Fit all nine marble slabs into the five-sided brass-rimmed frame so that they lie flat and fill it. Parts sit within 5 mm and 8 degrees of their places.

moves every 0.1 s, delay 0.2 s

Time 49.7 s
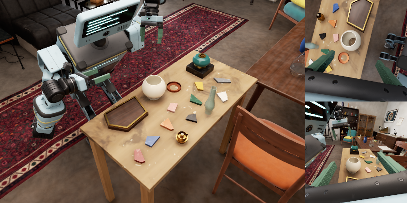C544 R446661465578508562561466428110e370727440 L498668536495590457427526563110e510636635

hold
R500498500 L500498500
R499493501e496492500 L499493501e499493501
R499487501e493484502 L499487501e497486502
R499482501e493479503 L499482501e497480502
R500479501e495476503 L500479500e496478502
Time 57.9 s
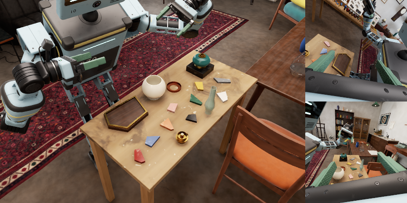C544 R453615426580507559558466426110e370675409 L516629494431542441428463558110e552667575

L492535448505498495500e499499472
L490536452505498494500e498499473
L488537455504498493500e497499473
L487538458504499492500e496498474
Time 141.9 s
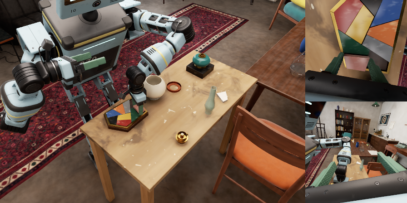C544 R453615426580507559558466426110e369675409 L481726470500600500454500589064e535639516

L500503500
L500502500
L500502500
L500500500
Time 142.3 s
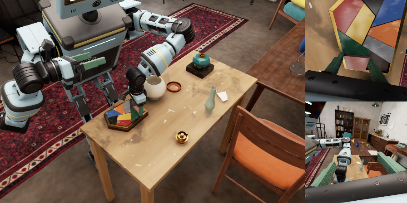C544 R453615426580507559558466426110e369675409 L481728470500600500453500588064e535640515

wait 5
L499500499
L499499498
hold
L500500499500500500510
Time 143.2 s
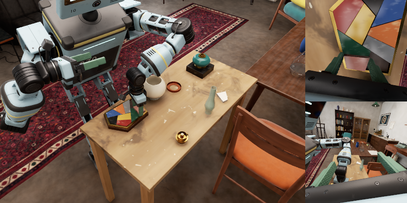C544 R453615426580507559558466426110e369675409 L481728470500600500453500588064e535640515

L500500500500500500509
hold
hold
hold
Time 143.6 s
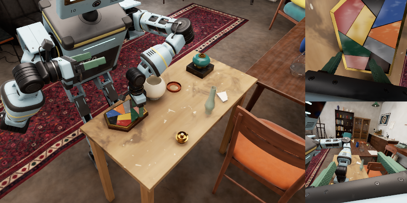C544 R453615426580507559558466426110e369675409 L481728470500600500453500588074e535640515

hold
L500498500
L501494500
L506488501498499499500
L513483503496497497504
L524477506492494494500
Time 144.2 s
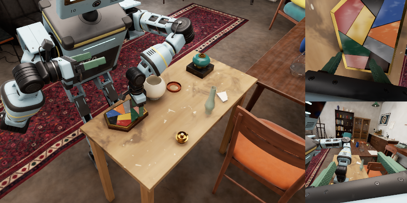C544 R453615426580507559558466426110e369675409 L481726470500600500453500588073e535639515

L534474509489491492500
L542473510487489491500
L547473511486488491500e517479544
L549476512487488492500
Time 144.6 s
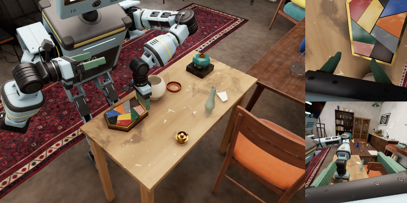C544 R453615426580507559558466426110e369675409 L491717472508599489447514583077e540632525

L550480513488488493500
L551486514489488495500
L552492515491489498500e512505553
L552497516494489501500
